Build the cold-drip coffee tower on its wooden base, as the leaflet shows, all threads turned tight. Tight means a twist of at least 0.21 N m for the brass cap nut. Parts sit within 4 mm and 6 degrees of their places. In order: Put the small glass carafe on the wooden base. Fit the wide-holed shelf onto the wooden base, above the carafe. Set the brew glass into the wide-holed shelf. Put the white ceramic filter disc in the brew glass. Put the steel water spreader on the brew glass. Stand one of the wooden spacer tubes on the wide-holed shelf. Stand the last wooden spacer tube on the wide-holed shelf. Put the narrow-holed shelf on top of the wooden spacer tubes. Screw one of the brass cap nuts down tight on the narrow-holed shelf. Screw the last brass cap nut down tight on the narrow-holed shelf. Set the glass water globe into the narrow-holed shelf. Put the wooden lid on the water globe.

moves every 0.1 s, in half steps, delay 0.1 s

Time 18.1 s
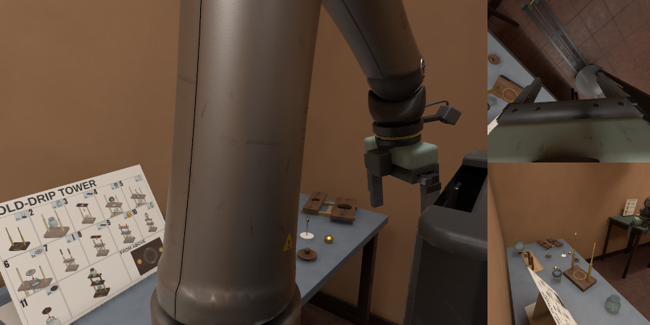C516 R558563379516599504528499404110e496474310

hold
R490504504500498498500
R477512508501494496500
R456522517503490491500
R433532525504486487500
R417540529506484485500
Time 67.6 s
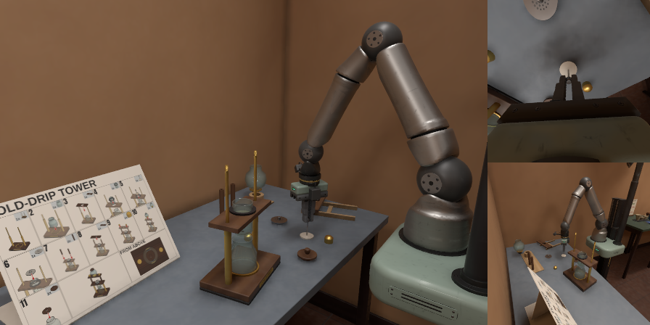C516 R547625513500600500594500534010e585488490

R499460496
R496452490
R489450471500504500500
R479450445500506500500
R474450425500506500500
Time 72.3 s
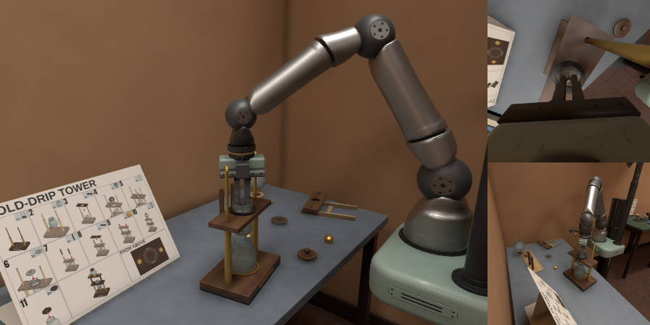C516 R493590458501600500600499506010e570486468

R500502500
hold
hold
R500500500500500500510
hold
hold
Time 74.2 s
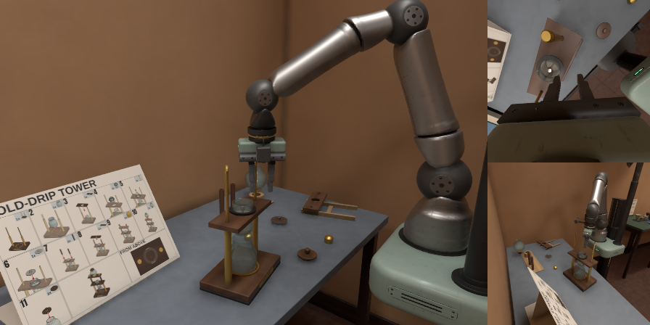C516 R508579456500600505600499506033e587478460

R592528508514498500500
R585536527518498501503
R567544552524498500500
R548550572527496502500
R530552586527496502500
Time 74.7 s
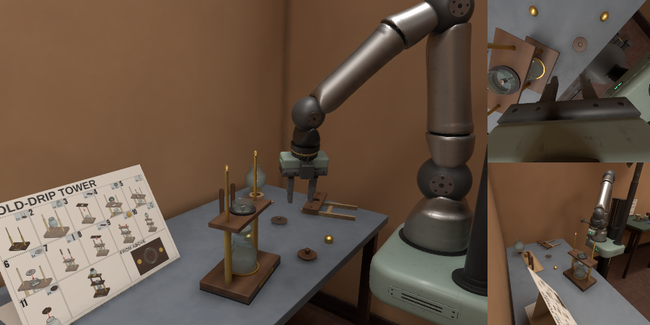C516 R532588461499598522600500508042e603474450

R516550593529496502500
R503548595529496502500
R494546594527496504500
R489544597525496504500
R485544597525498504500
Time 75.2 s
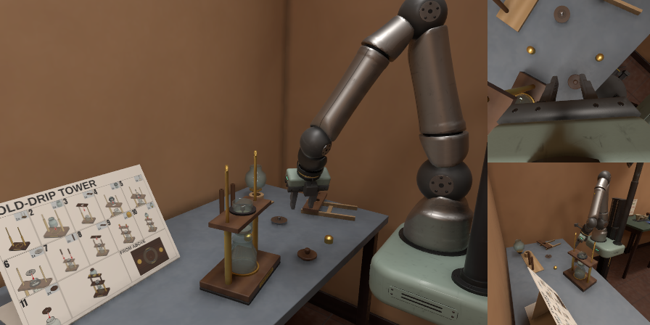C516 R536602487495589546599499512042e592477459

R485544597527498504500e430536557
R483542598527496504500e431542561
R483542600525496504500
R485542597525496506500
R484540592525496506500
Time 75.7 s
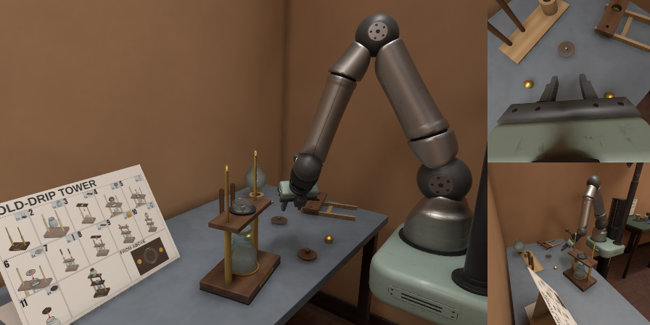C516 R532614513491576564599499515042e573486474

R486534581523498505500
R489524560517498503500
R492516540510498502500
R495506521506500501500
hold
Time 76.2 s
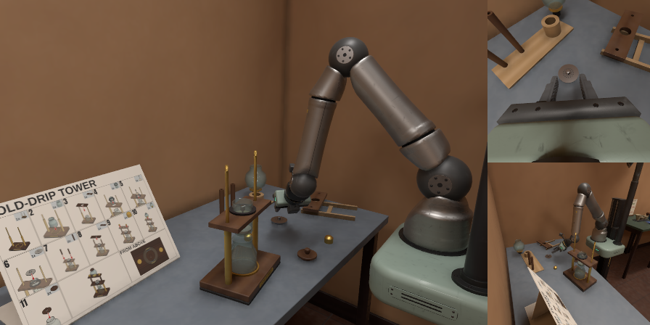C516 R529623532487564576598500517042e562498486

hold
hold
hold
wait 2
R498514512
R494528525
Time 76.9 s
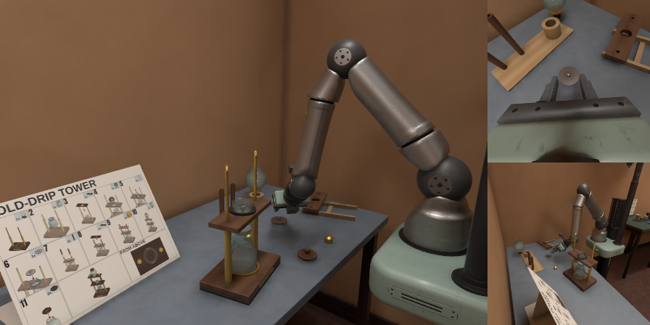C516 R529623533487563576599500517042e561499486

R492542538
R490548542
R492542538
R496528525
R498514512
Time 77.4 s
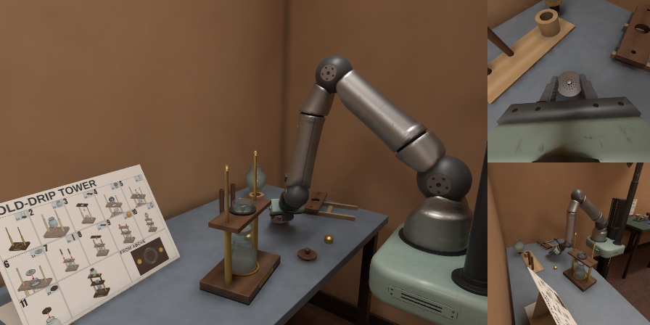C516 R526634543487563576599500517042e556508494

hold
hold
hold
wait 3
R500500500500500500460
R500500500500500500460
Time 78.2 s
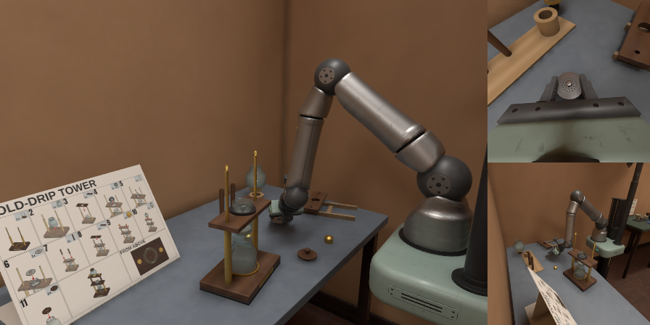C516 R526635544487563576599500517042e555510496

R500500500500500500460
hold
hold
hold
R500490500
R500476500
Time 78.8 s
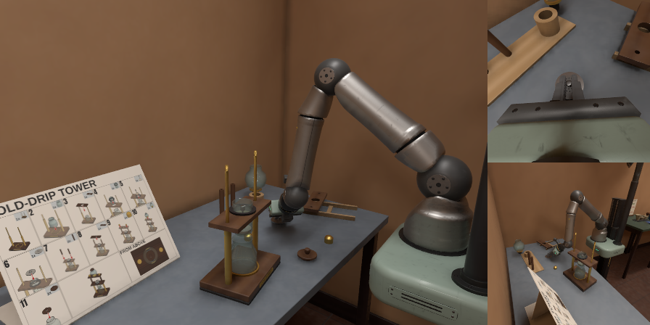C516 R526635544487563576599500517010e555510496

R499458496
R498442488500498500500
R496430472500494500500
R491424453500490500500
R487420441502486500500
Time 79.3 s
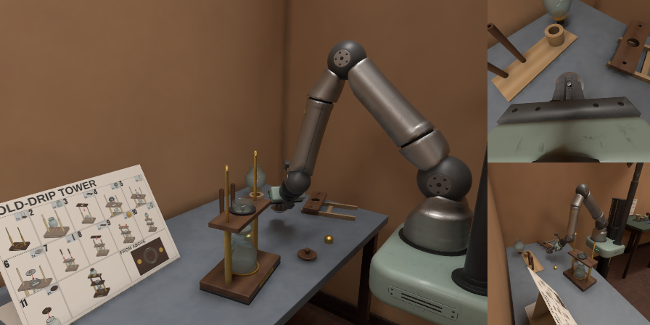C516 R525620539484563576598500520010e562499488

R486418437502486500500
R487418439500486500500
R487418439500486500500
R487418439500486500500
R486420437500486500500
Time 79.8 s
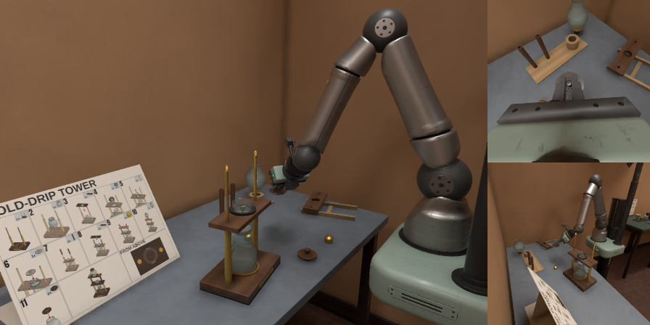C516 R522597522474563573594500534010e578483470

R488420437500486500500
R486418437500486500500
R486418437500486500500
R487418439500486500500
R486418437500486500500
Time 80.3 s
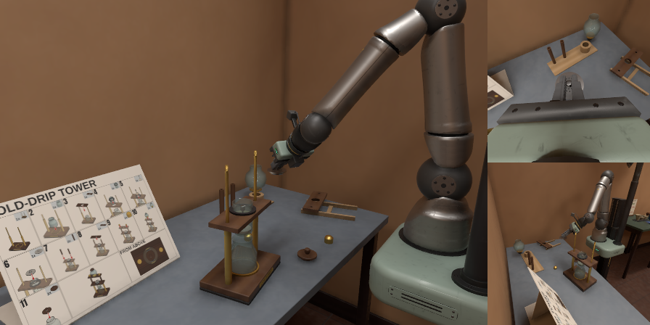C516 R518574504464562569589500546010e601474453

R486420435500486498500
R485424431500484498500
R485432427500482500500
R483444418500480500500
R480462408500480500500
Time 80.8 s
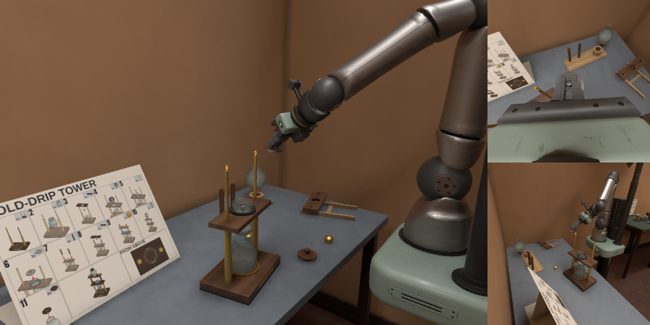C516 R515554485454563563580500559010e620474443

R479488404500480500500
R481520406500478500500
R483546414500480500500
R484566422498482500500
R486576435498484500500
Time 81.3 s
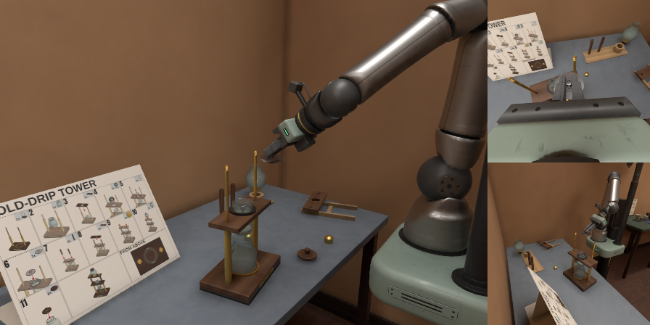C516 R509557459443563553568500574010e621474442

R490578447500488500500
R492564459500490500500
R494544473
R498524486500496500500
hold
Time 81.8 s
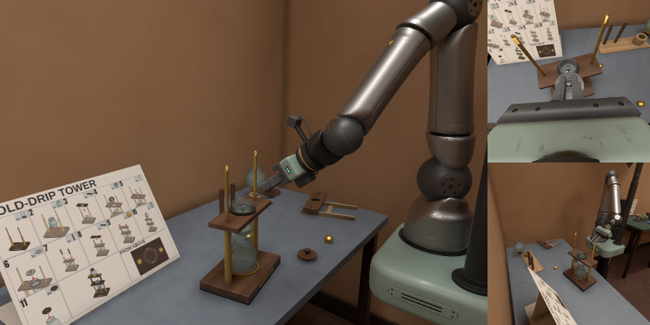C516 R507574447438563547560500580010e604474445

R502502500
hold
hold
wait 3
R485502510
R469506523498500498500
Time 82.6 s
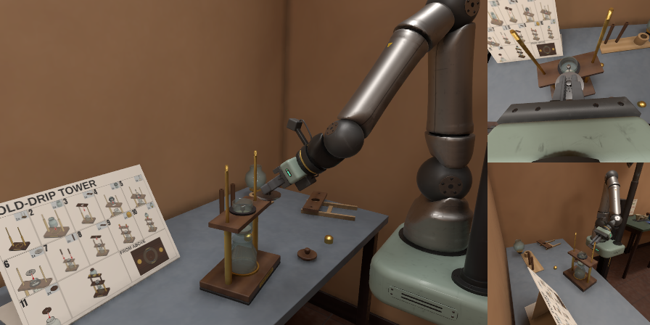C516 R507574447438563547560500580010e603474446

R451510538
R440512546
R446518541
R460520529498500500500
R478520516
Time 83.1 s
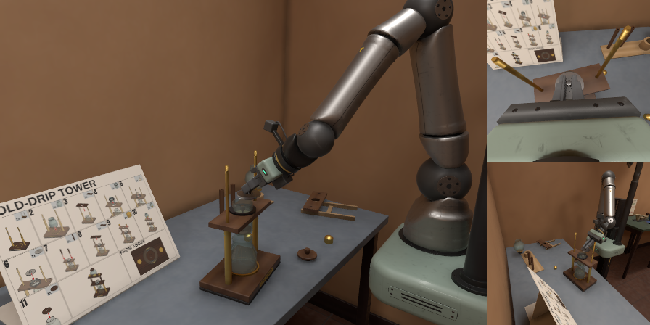C516 R494578457438564546560500580010e591476451

R493522505
R500520500
R500516498
R500510500
hold
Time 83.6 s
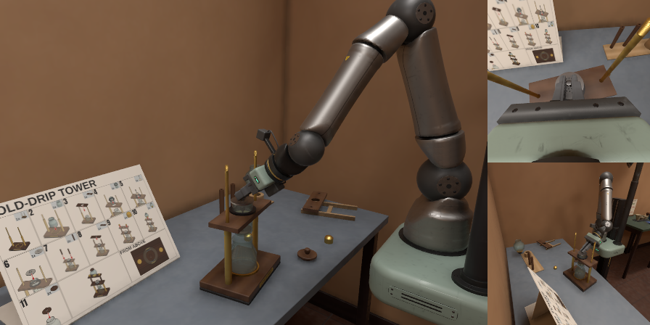C516 R491583459438564546560501580010e584478453

hold
hold
R500502500500500498522
hold
hold
hold
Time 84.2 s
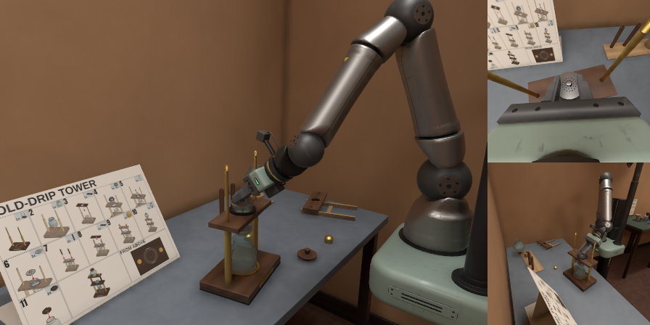C516 R491584459438564546560500580032e584478453

hold
hold
R511488492
R526476482
R541462475
R550452480
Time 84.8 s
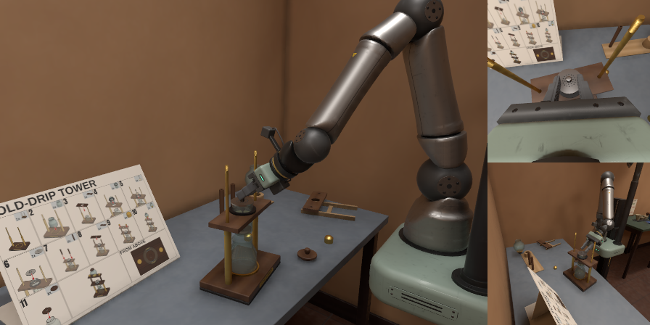C516 R495580456438564546560500580032e588477451

R557444503500502500500
R561442529500504500500
R561442551500504500500
R555442566502504502500
R540452585502506502500
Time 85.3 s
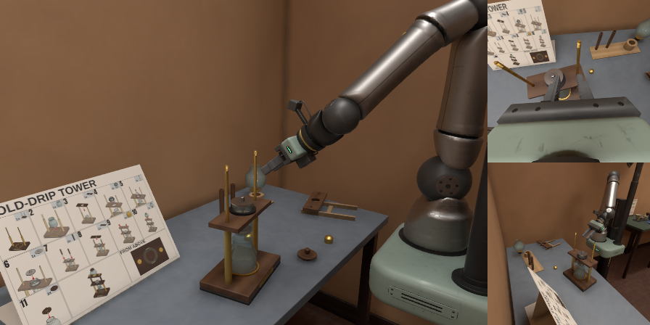C516 R511564463439564547562501579032e617473443

R525464595502508500504
R508476604502508500500
R499482608502508502508
R488492607502508502500
R482496606503510504503
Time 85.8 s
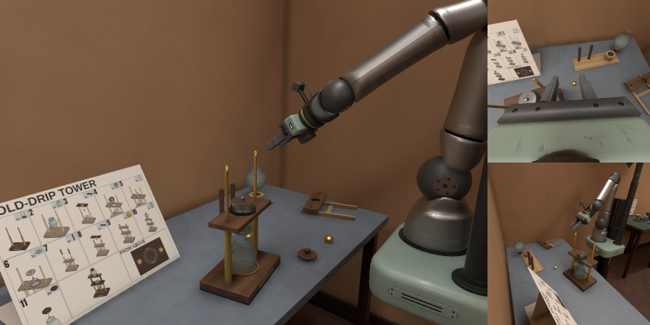C516 R515556490442562552567500574040e626474440

R476508605502510502500
R469518600502508502503
R464534593502508502500
R460550583502508502500
R454564570503506504500
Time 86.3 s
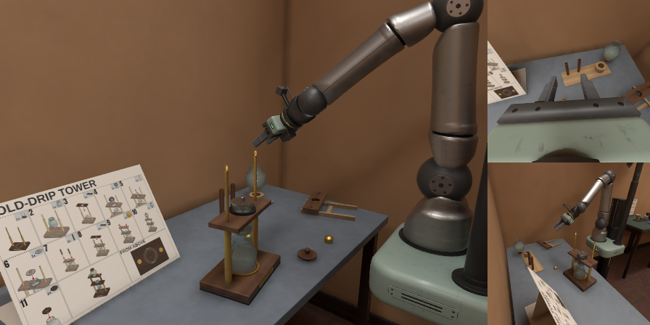C516 R507562518446561558573500569046e608473451

R452574556503506504500
R450584544
R449588534500502502500
R449590526500504502500
R452592518
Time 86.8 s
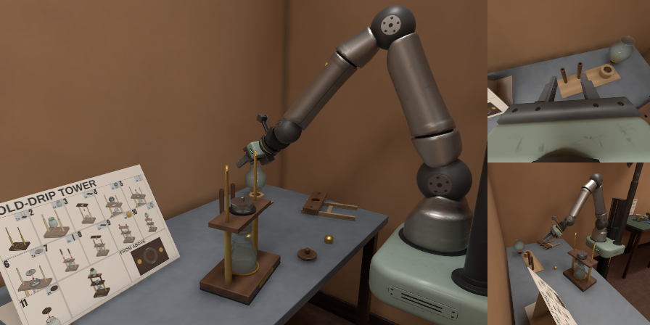C516 R494584532447559561576500565046e583481470

R455590513
R461580512502502500500
R471560507
R480538503
R492516501
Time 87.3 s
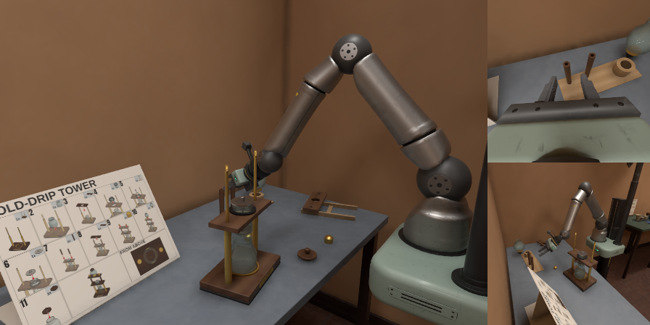C516 R483605535449559562577500564046e564496484

R498506500
hold
hold
hold
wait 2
R493508507
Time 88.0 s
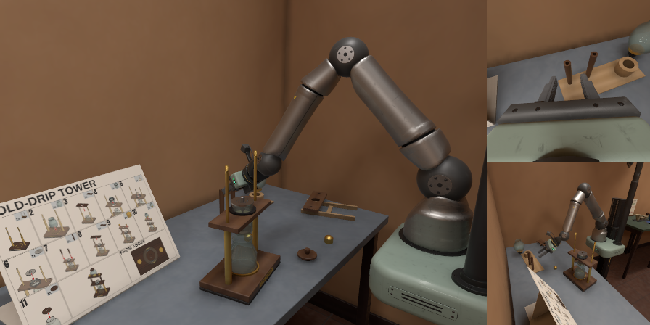C516 R483607535448559562577500564046e563497485

R484520517
R476536528
R471546535
R469548535
R471542533
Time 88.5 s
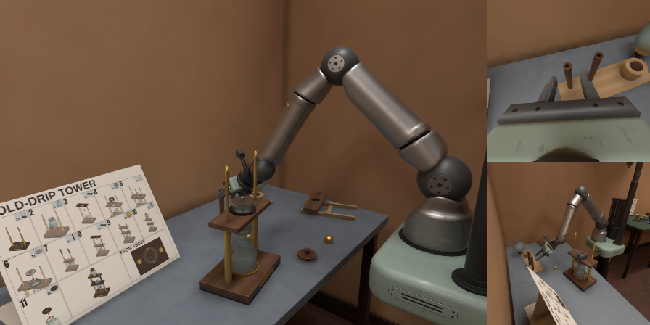C516 R478614541449559562577500564046e557505490

R480532525
R487522518
R493510509500500502500
hold
hold
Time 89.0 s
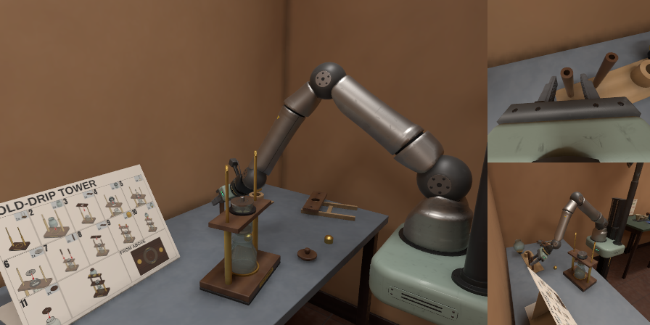C516 R473622547448559562577500564046e552513495

hold
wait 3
R500500500500500500461
hold
hold
hold
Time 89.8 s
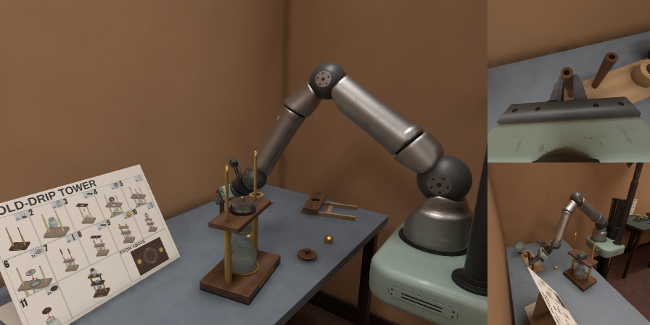C516 R473622547448559562577500564016e553513495

R500490500
R500474500
R500456500
R500444498
R501436496
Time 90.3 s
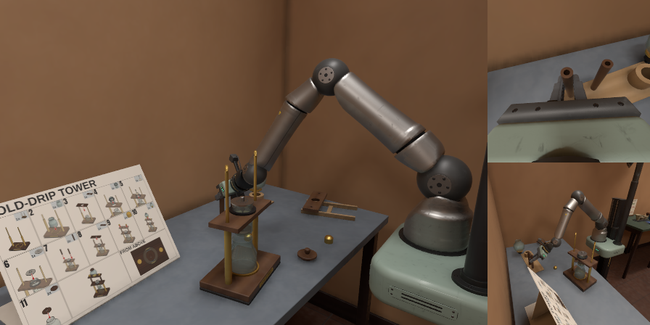C516 R473616547448559562577500564016e554509493

R505434491
R515432479
R528426461500502500500
R536422448500504500500
R540422443
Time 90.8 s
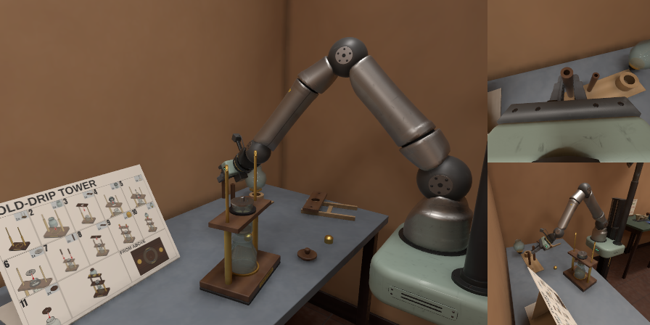C516 R476597542448558562577500564016e563496483

R542422443500504498500
R542420443
R540422443
R542422445500504500500
R542422443
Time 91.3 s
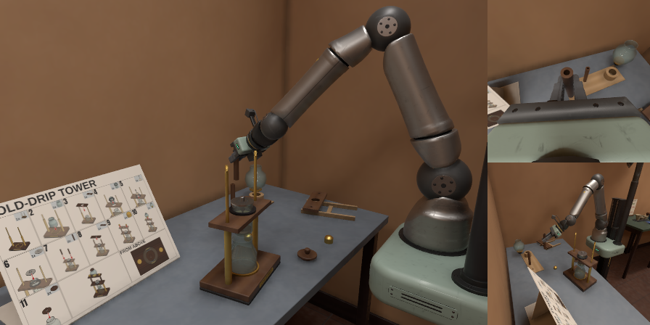C516 R487575526450559564579500562016e581481465

R541422441500504498500
R541424439
R541426439500504500500
R543428437500504500500
R546432434500504500500
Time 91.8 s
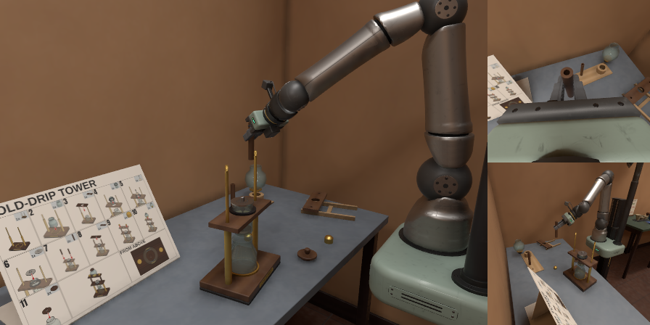C516 R499553510452558565581500559016e603474452

R550436431500504500500
R551442427500504498500
R551452425500504498500
R549466426500504500500
R543480439500504500500
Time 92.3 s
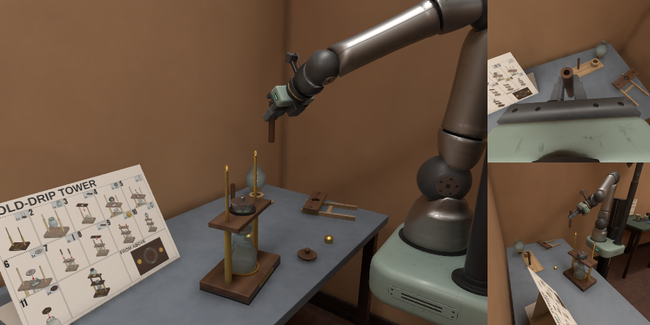C516 R513537490454559567582500557016e626474442

R530492457
R516498475500502498500
hold
hold
hold
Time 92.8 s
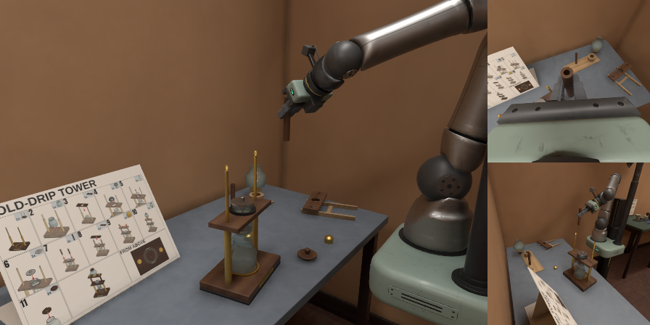C516 R521534480456559568584500555016e634476440

R500500500
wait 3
R483502497
R463504496
R436508494
R422508492
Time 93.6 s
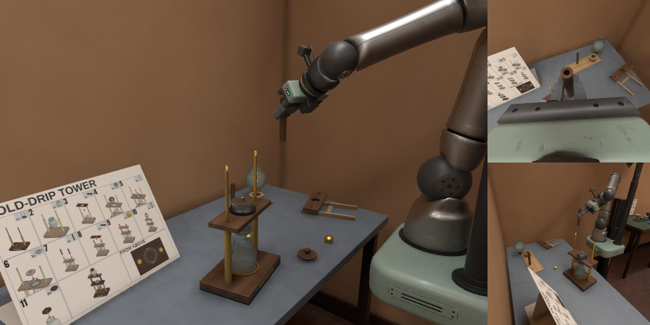C516 R517535479456559568584500555016e629475441

R428512493
R446514494
R471518496
R488524498
R498524498
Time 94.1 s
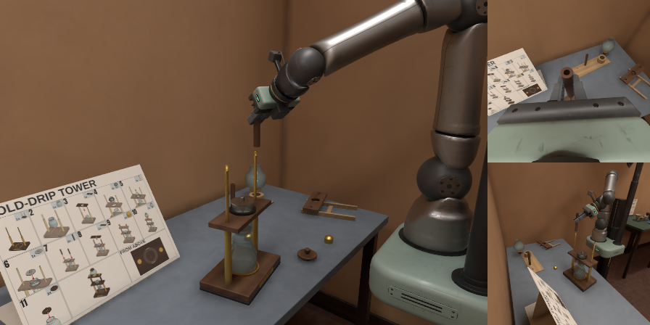C516 R501538478456559568584500555016e611473446

R500522500
R502520500
R500520500
R500512500
hold
